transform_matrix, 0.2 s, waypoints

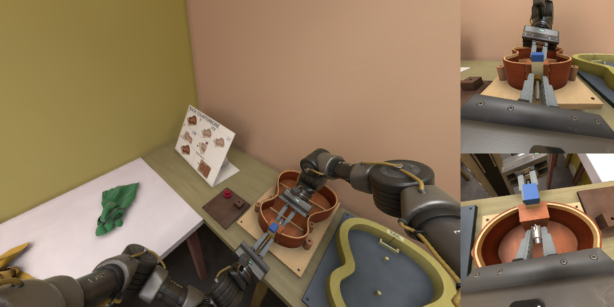R 515 -123 919, -52 49 -70, 56 81 15, 18. L 441 -72 918, 82 -57 0, -55 -80 -23, 15. Base. Camera 135 13 1539, 77 12 -63, 15 -99 0
right matrix: -0.639 0.562 -0.525 0.515 0.314 0.814 0.490 -0.123 0.702 0.148 -0.696 0.919; gripper: 0.018
left matrix: -0.129 -0.553 0.823 0.441 -0.185 -0.802 -0.568 -0.072 0.974 -0.225 0.001 0.918; gripper: 0.015
base: 0.000 0.000 0.000

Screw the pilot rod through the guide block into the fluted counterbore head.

right matrix: -0.635 0.564 -0.527 0.515 0.320 0.814 0.485 -0.123 0.703 0.140 -0.697 0.919; gripper: 0.000
left matrix: -0.147 -0.548 0.823 0.441 -0.212 -0.795 -0.568 -0.072 0.966 -0.258 0.001 0.918; gripper: 0.008
